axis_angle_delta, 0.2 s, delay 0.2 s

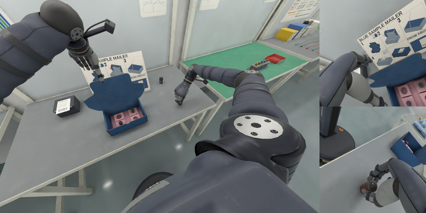R 454 -457 847, 0 0 -100, -18 98 0, 23, tips 15 27 124, 24 64 126, 6 65 125, -10 40 60, -21 40 55. L 587 -46 1156, 0 0 -100, -100 0 0, 96, tips 15 12 123, 21 -106 124, 4 -106 125, -13 -107 122, -28 -104 102. Base. Camera 113 -43 1420, 52 -35 -78, -56 -83 0

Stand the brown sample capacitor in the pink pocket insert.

right position: 0.8 6.9 3.4; gripper: 0.8; thumb: 0.0 1.1 -0.3; index: -0.1 -0.5 -0.1; middle: 0.0 -0.6 -0.2; ring: 0.0 0.0 -0.3; little: 0.0 0.0 -0.3
left position: 0.0 0.0 0.0
base: 0.0 0.0 0.0
